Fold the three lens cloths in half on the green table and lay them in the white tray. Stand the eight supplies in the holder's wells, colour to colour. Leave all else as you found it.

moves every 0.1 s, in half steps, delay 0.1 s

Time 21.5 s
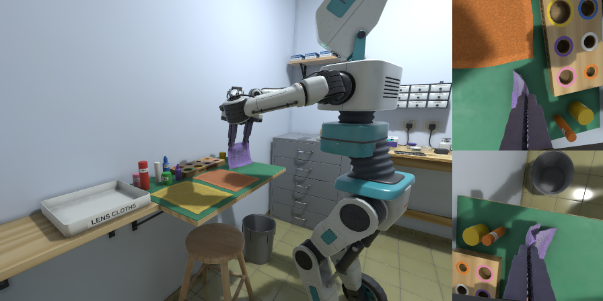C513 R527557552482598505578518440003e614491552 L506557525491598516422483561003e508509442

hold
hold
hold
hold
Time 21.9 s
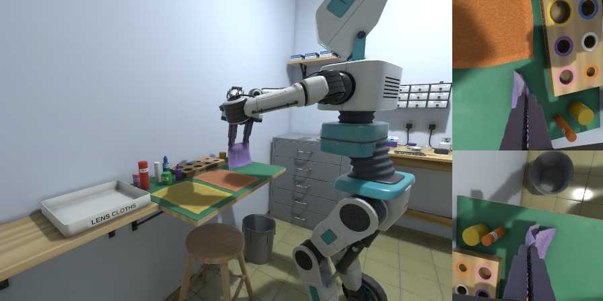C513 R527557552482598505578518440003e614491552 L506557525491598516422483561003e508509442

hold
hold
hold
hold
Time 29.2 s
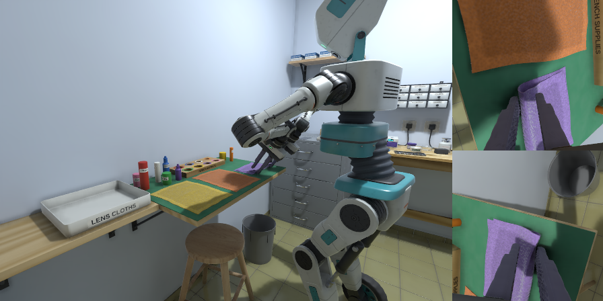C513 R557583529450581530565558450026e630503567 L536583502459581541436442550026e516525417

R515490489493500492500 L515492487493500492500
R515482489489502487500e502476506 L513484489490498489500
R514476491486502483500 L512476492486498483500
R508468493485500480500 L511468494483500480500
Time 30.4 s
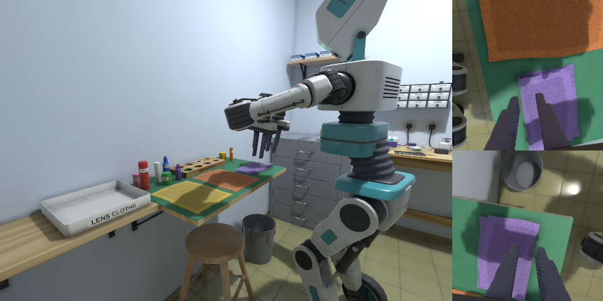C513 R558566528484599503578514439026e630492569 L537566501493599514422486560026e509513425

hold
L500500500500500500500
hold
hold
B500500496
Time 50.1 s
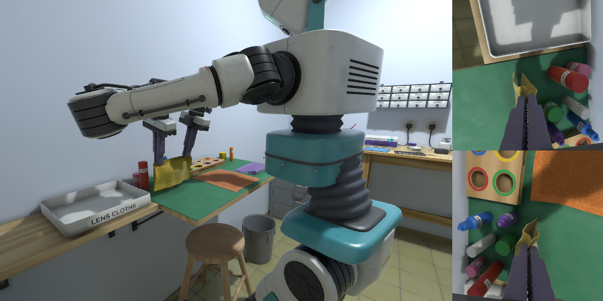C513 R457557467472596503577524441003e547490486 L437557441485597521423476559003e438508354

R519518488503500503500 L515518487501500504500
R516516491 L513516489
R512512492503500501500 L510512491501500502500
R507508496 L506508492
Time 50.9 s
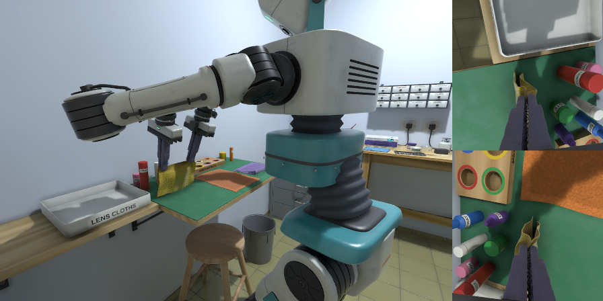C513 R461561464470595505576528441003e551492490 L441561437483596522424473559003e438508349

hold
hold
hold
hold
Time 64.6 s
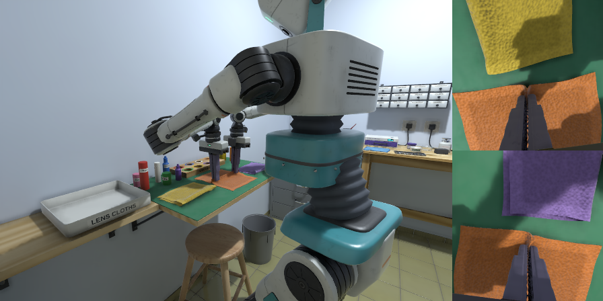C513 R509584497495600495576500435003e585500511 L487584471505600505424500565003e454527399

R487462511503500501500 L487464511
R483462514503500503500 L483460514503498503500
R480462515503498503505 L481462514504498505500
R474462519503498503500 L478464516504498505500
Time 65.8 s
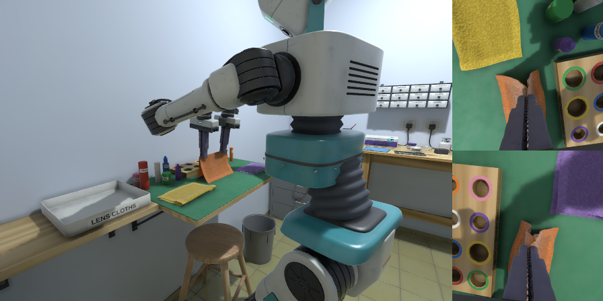C513 R493560510486599502577513438003e578489509 L472560483494599514423487562003e451512406

R470474524506498506500 L471472522506498506500
R475478521506498506500 L477478520504498507500
R482482516506498506500 L483484514504498507500
R492490507504500507500 L491490505504498507500
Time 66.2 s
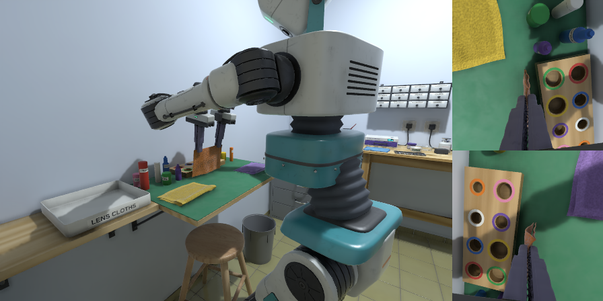C513 R488556514482598506578518440003e576487508 L467556487490598517423482561003e451510407

R502498499502500506500 L501498497504500505500
R512504492503500503500 L512504492503500503500
R519506486 L519506486
R520508485501500504500 L520508483501500504500
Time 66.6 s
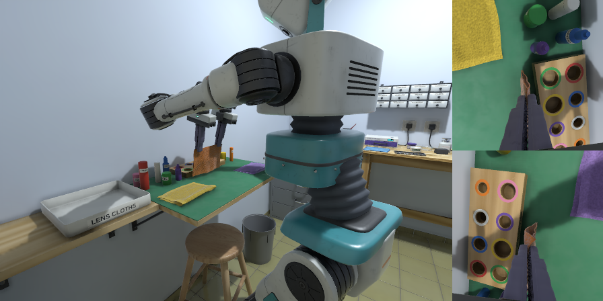C513 R489555513478597508577522440003e578487509 L468555486487597519423478560003e450510406

R519510486501500504500 L518510484501500504500
R520514485503500501500 L519514486503500503500
R519514486503500503500 L519516486
R517514486e521496506 L517514486501500502500
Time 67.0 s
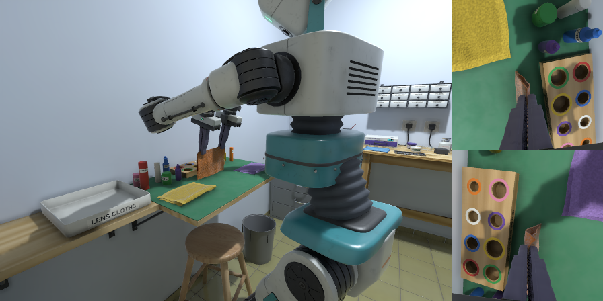C513 R493558510476597510577525441003e584488511 L473558483484596521424475559003e450512404

R515514489501500502500e514496504 L513512489501500504500
R510512493e514504504 L510512493
R506510494501500502500 L506510494
hold
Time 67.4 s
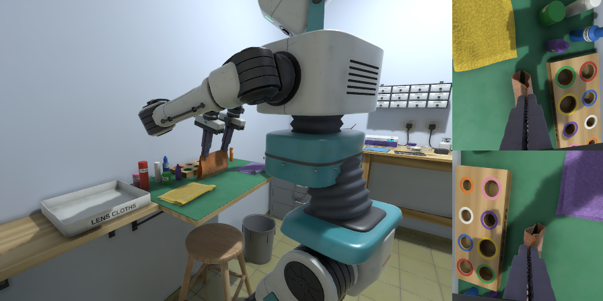C513 R496560508474596511576527441003e587488512 L475560481483596522424473559003e450514403

hold
hold
hold
hold
R505500496502500499500 L505500496501500502500
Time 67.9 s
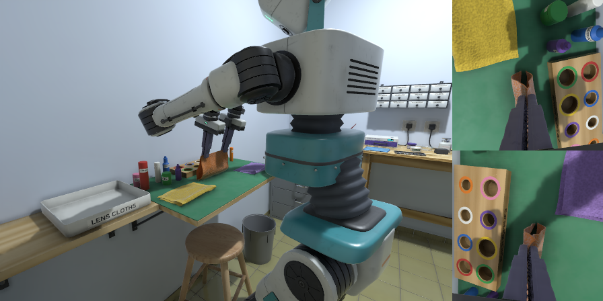C513 R496561507474596511576527441003e588488513 L476561480483596522424473559003e450514403

R510502493 L510502493
R515502489501500502500 L515502489503500501500
R519504486501500502500 L519504486503500501500
R522508484503500501500 L522508483501500502500
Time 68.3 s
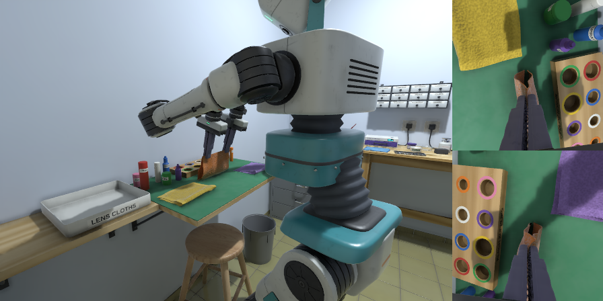C513 R499561505473596512576529441003e591488513 L479561478482595524424471559003e450515402

R524510482503500503500 L524510482501500504500
R524512482 L524512482
R522514483501500504500 L522514483503500503500
R519518486503500503500 L520518483503500503500
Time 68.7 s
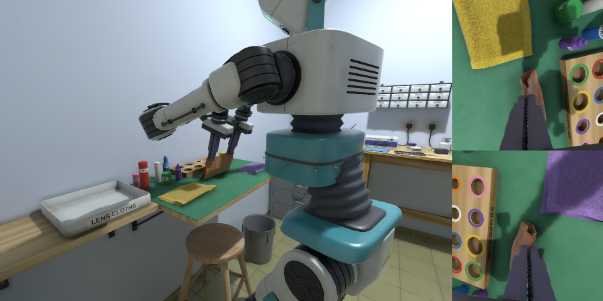C513 R504563502471595513575531442003e594489514 L483563475480595525425469558003e450517402

R519520486503500503500 L519520486504500505500
R519522486503500503500 L517522486
R519526486504500505500 L517526486503500503500
R517528486504500505500 L517528486504500505500
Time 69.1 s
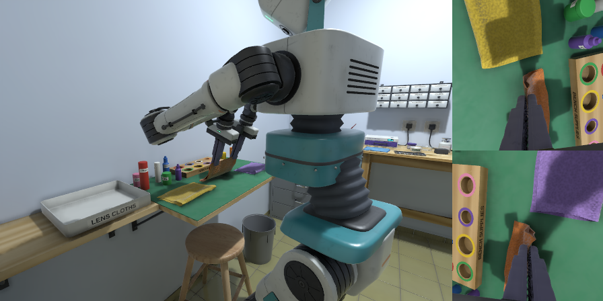C513 R508569498468593516574536443003e599492515 L488569471477593527426465557003e452521400

R515528489504500505500 L517526488504500505500
R517526488503500503500e511510501 L517526488504500505500
R517526488504500505500e508508499 L515526487504500505500
R515524487504500505500e513516500 L515526487504500505500
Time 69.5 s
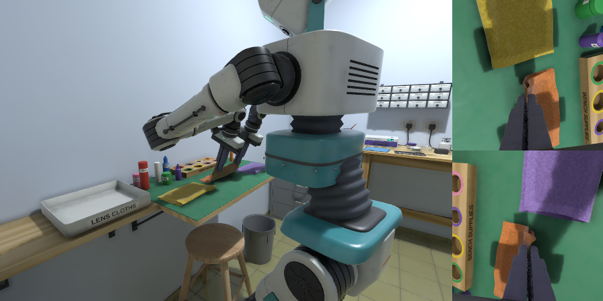C513 R512574496465592518573539443003e601495515 L491574469473592530427461556003e453524400

R515524487504500505500e510518499 L517526488504500505500
R515526489504500505500 L515526489504500505500
R515526489504500505500 L515526489504500505500
R513524489504500505500 L513524489503500503500
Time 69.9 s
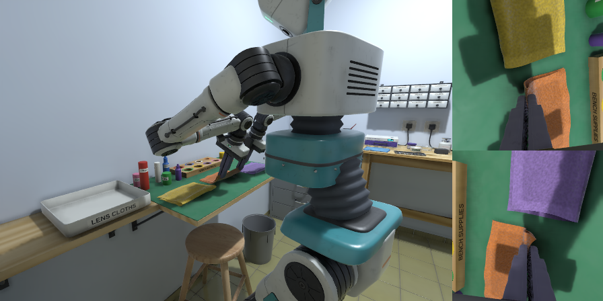C513 R515580493461590521571544445003e604499515 L495580466469589533429456555003e455529400

R512520492503500503500 L510518491503500503500
R508514493503500501500 L506514494
R505508496503500501500 L505510496501500502500
hold
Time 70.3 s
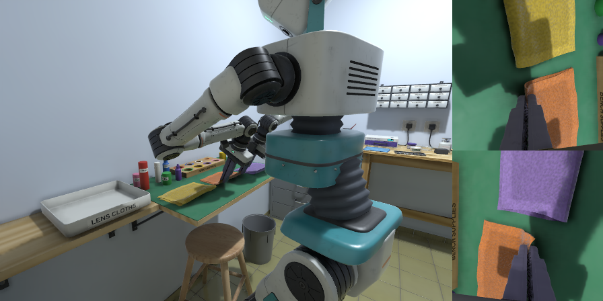C513 R517583491459588523570546446003e605502514 L496583465468588534430454554003e456531399

R500502500 L500502500501500502500
R500502500 L500500500
hold
hold
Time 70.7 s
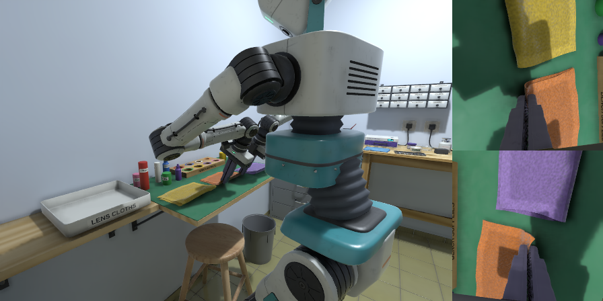C513 R517584491459588523570547446003e605503514 L496584464467588534430453554003e457531399

hold
R500500500500500500529 L500500500500500500529
hold
hold
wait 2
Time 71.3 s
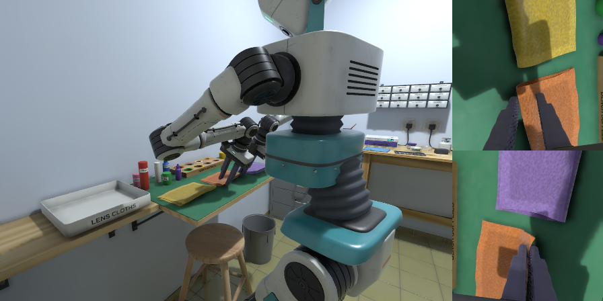C513 R517584491459588523570547446015e606503514 L496584464467588534430453554032e457531399

hold
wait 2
R505500496497500499500 L505500496499500496500
R510498493496500495500 L510498493496500495500
R513496489493500492500 L513496489493500492500e499494503
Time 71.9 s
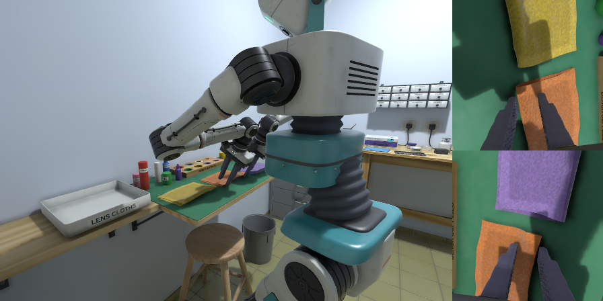C513 R518584491459589523570546445032e606502514 L497584464468589534430454554032e456531399

R515494487491500490500 L517494486491500490500
R514488491489500487500 L513488489489500487500
R510478493488500483500 L512480492488500483500
R508468493486500481500 L506468494486500481500
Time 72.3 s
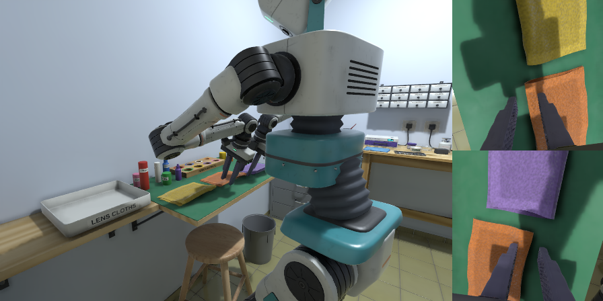C513 R521582489466593517573537443032e605500515 L500582462475593528427463557032e456530400

R506462494486500481500 L504462494486500481500e488472508
R503474497490500489500 L503474497490500489500e488474508
R501490497
L502500499
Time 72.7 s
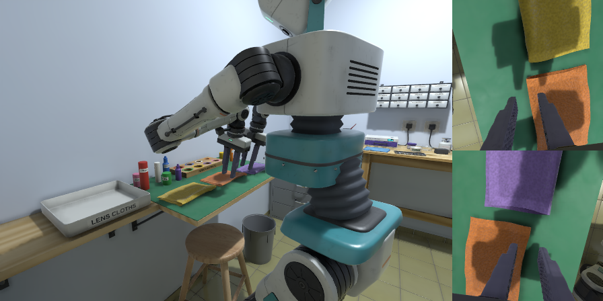C513 R522576488478597508577522440032e603494515 L501576461487597519423478560032e454525401

hold
R501502502 L503500501
R507500508 L507498508e504492511
R514496517499500498500 L514494517499500498500e505484522
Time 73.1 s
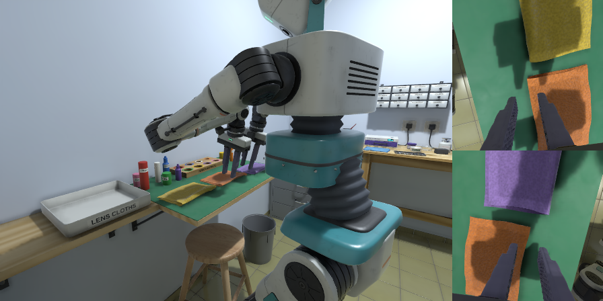C513 R522576488478597508577522440032e604494515 L502576461487597519423478560032e454525402

R524492528499500496500 L524492528499500496500e510478532
R534490540497500497500 L532490540499500496500e520480542
R542490547497500497500 L539490549498500494500
R546494552496500495500 L546492552498502494500
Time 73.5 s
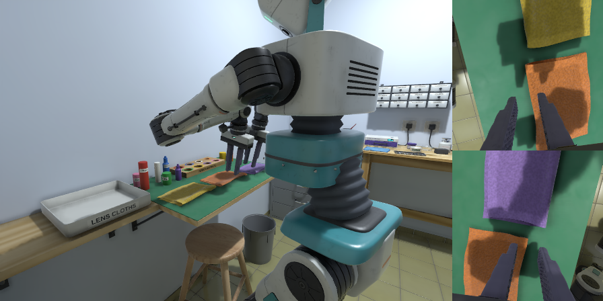C513 R527574493480598507577520440032e610492515 L506574467488598518422480560032e456521408

R550498557496500495500 L550496557498502494500
R554500563497500497500e558492492 L554500563500500494500
R559502567499500496500e559492487 L557502568501500496500
R561504571499500496500e556496486 L561504571501500496500
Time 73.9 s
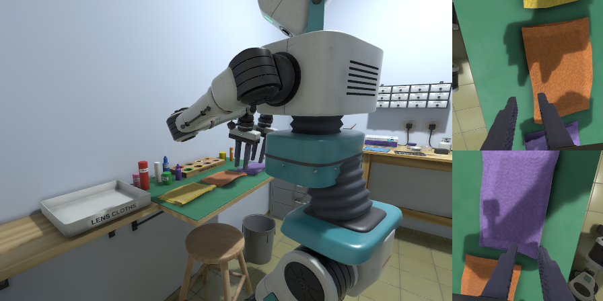C513 R538573506483598504578516440032e623491514 L517573479493598517422484561032e466520419

R562506568497500497500 L562506568501500496500
R559508565497500497500 L559508567501500496500
R552510557499500496500 L552510557501500496500
R541510548499500496500 L542510547
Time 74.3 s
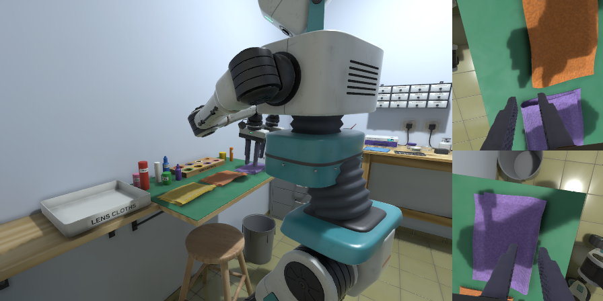C513 R551574521485599502578513439032e634491511 L530574494496599515421487561032e482518429

R527512531499500496500 L527512531503500495500
R516518516 L514518517
R506532506 L504530507
R501542502 L503542501
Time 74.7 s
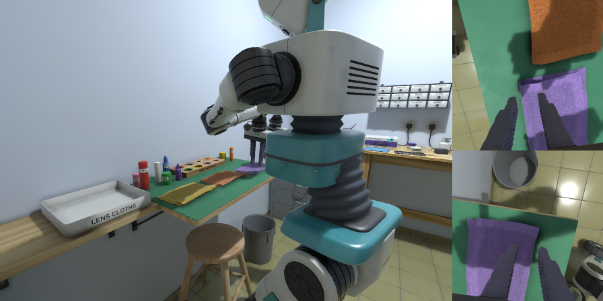C513 R558577528487599501579511439032e637492510 L537577501499599516421490561032e490518433

R500540500 L500540500
R500530500 L500530500
R499520498 L500520500
R499512498 L500512500
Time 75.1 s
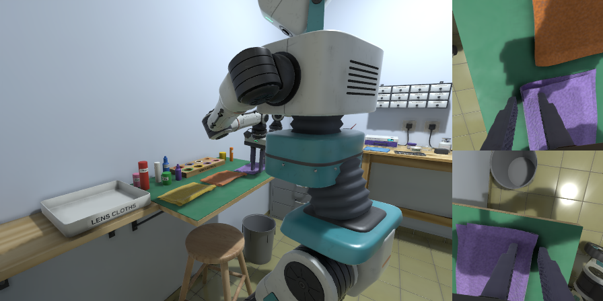C513 R558586529487599501579511439032e635495510 L537586502499599516421489561032e491522432

R500506500 L500506500
L500504500
hold
R500502500
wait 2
R497502503500500500490 L497502503500500500490
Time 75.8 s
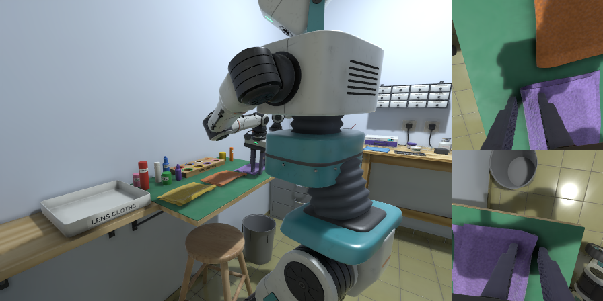C513 R558587528487599501579511439032e635496510 L537587502499599516421489561032e491522431

R494502506 L493502504
R494502506 L492502507
R495502504500500500500e492496502 L495502504
Re494496502
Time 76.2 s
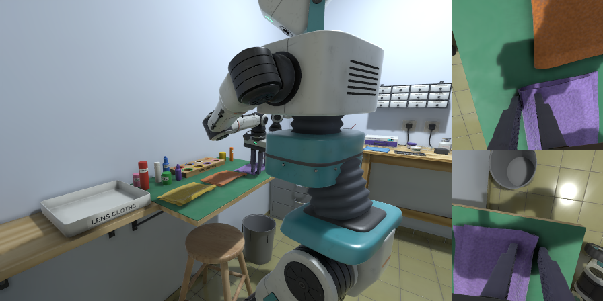C513 R557587529488599501579510439032e634496510 L536587502499599516421490561022e491522431

hold
hold
hold
R497500503500500500490 L497502503500500500490
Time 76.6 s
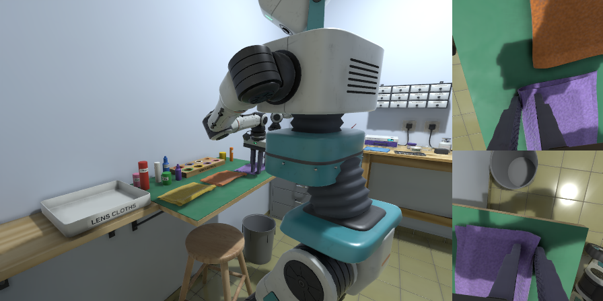C513 R557587529488599501579510439022e634495511 L536587502499599516421489561022e491522431

R495500504500500500490 L493502504500500500490
R495502504 L493500504500500500490
R497502503
hold
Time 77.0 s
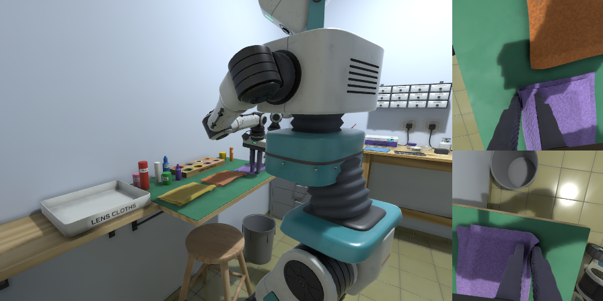C513 R556587530488599501579510439013e633495511 L535587503499599516421490561015e491522431

hold
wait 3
R497500503500500500496 L497502503500500500496
R494500506 L494502506
hold
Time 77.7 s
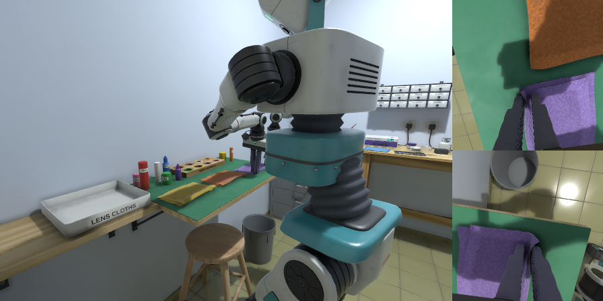C513 R556587530488599501579510439013e633495511 L535587503499599516421490561013e491521431

hold
hold
L496502501500500500497
R498502501500500500497
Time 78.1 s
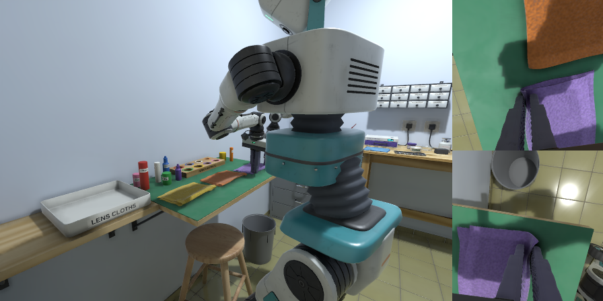C513 R555587531488599501579510439009e632495511 L535587504500599516421490561009e491521431

L496504501
hold
L496504501499500503497
R499504503500500500497
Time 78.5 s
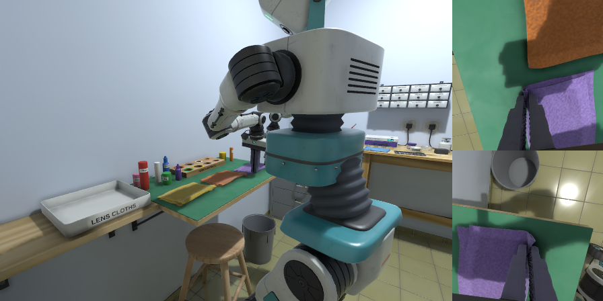C513 R555587530488599501579510439006e632495511 L535586504500599516421490561005e491521432

hold
L498508501500500500500
hold
L496508499500500500505
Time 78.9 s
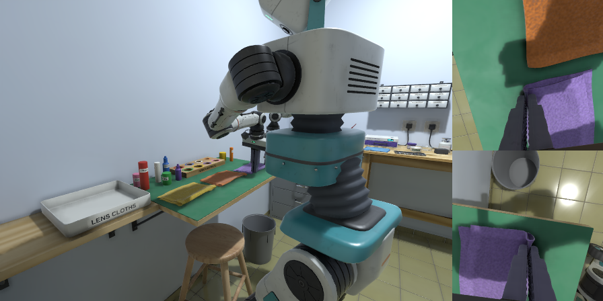C513 R555586530488599501579510439004e632495511 L535586504499599516421489561004e491521432

R501504502498500501505 L496504499
R499498503 L496500501498500501500
R497490503500500500500 L494492502
R497482503500500500505 L495482504
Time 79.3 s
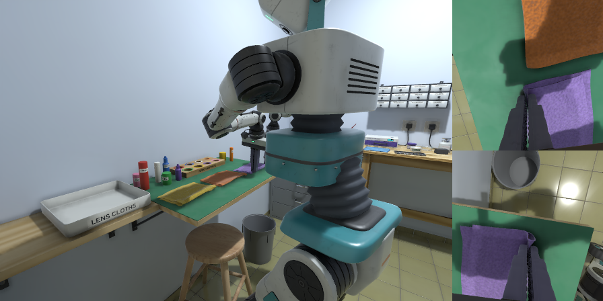C513 R555585531487599501579510439003e632495511 L534585504499599516421489561004e491521432

R494472506 L495472504500500500505
R492466507 L494466506
R488462508 L488462508
R485458511 L487458511
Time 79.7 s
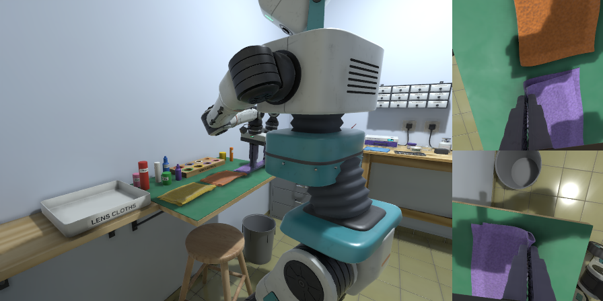C513 R553579532487599500579510439003e632493511 L532579505499599516421489561004e490518433

R480456515503500501500e487480506 L483456514501500502500
R480458515 L480458515
R480458515 L478458516503500501500
R478458516501500502500 L478460516503500501500
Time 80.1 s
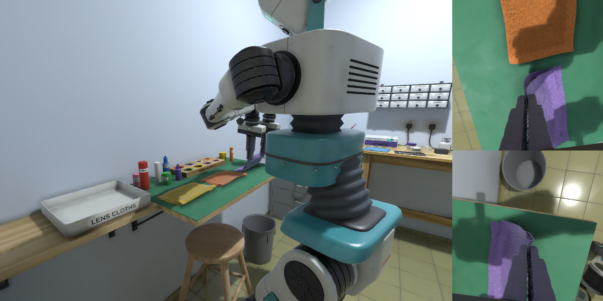C513 R549570535487599501579512439003e629490512 L528570508498599516421489561004e489513434

R477458514503500503500 L479458513503500503500
R480458511503500503500 L480458511501500504500
R481458506501502504500 L479456507501502504500e489470504
R481458500501504504500e492482501 L477458501503504503500e479472500
